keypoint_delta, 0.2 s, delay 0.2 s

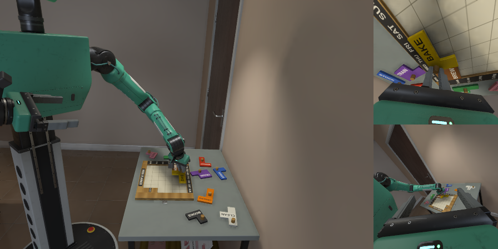R -322 208 587, 67 18 72, 66 30 -69, 110. L 22 682 1078, 20 92 34, -86 0 51, 15. Base. Camera 727, 3 36 93, 100 -7 0

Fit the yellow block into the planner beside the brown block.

R500500500499500500499500500 L503507503512501493486501508 B500500500
